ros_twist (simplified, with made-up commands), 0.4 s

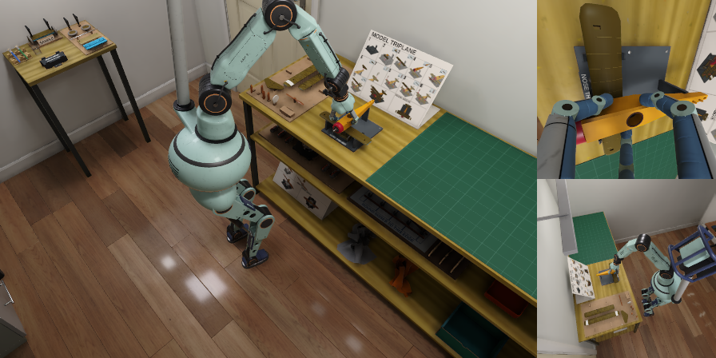R 473 -167 892, 34 4 -94, 89 -32 31, 46, tips 0 -30 145, 26 15 146, -29 17 147. Base. Camera -402 -1114 2016, 29 57 -77, 86 -50 -4

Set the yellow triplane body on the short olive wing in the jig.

twist: {linear: {x: 0.000, y: 0.000, z: -0.005}, angular: {x: 0.00, y: 0.00, z: 0.00}}
gripper: {position: 0.031}
thumb: {thumb_x: 0.000, thumb_y: 0.000, thumb_z: 0.000}
index: {index_x: 0.000, index_y: 0.000, index_z: 0.000}
middle: {middle_x: 0.000, middle_y: 0.000, middle_z: 0.000}
cmd_vel: {linear: {x: 0.000, y: 0.000}, angular: {z: 0.000}}
